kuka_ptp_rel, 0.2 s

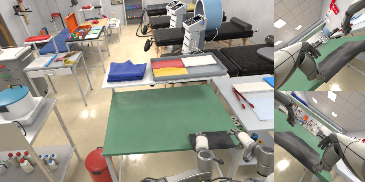R joints 25 35 -67 125 -30 -77 76, 539 -61 82, 52 8 -85, 84 13 53, 67, tips 12 9 134, 25 93 135, 6 93 136, -12 93 131. L joints 26 52 -68 128 -27 -63 84, 547 131 82, 51 -13 -85, -83 21 -52, 67, tips 12 -9 134, 25 -93 136, 7 -93 135, -11 -93 132. Torso joints 683. Base. Camera -148 493 1028, 82 0 -57, -7 -99 -10

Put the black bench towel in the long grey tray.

R: PTP_REL {A1 -3.50, A2 0.21, A3 -1.60, A4 -3.47, A5 -10.98, A6 4.88, A7 5.32}
R: GRIP(68.6)
L: PTP_REL {A1 -5.14, A2 -1.25, A3 0.94, A4 -4.01, A5 -12.88, A6 5.19, A7 5.60}
L: GRIP(69.2)
